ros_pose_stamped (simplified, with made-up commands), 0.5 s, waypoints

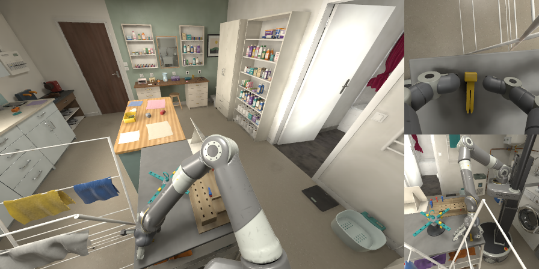R 221 515 895, -9 40 -91, 95 32 5, 29, tips 0 -27 158, 30 124 157, 0 25 160, -30 124 157. Base. Camera 26 171 1739, 80 12 -58, 14 -99 0
pose: {position: {x: 0.2206, y: 0.5147, z: 0.8950}, orientation: {x: -0.565, y: -0.798, z: -0.139, w: 0.155}}
gripper: {position: 0.0289}
thumb: {thumb_x: 0.0000, thumb_y: -0.0273, thumb_z: 0.1579}
index: {index_x: 0.0303, index_y: 0.1242, index_z: 0.1569}
middle: {middle_x: 0.0000, middle_y: 0.0249, middle_z: 0.1604}
ring: {ring_x: -0.0303, ring_y: 0.1245, ring_z: 0.1569}
base: {forward: 0.0000, left: 0.0000, turn_left: 0.000}

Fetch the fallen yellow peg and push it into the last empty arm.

pose: {position: {x: 0.2223, y: 0.5160, z: 0.8651}, orientation: {x: -0.564, y: -0.800, z: -0.140, w: 0.152}}
gripper: {position: 0.0287}
thumb: {thumb_x: 0.0000, thumb_y: -0.0276, thumb_z: 0.1580}
index: {index_x: 0.0303, index_y: 0.1238, index_z: 0.1575}
middle: {middle_x: 0.0000, middle_y: 0.0249, middle_z: 0.1603}
ring: {ring_x: -0.0303, ring_y: 0.1240, ring_z: 0.1571}
base: {forward: 0.0000, left: 0.0000, turn_left: -0.001}
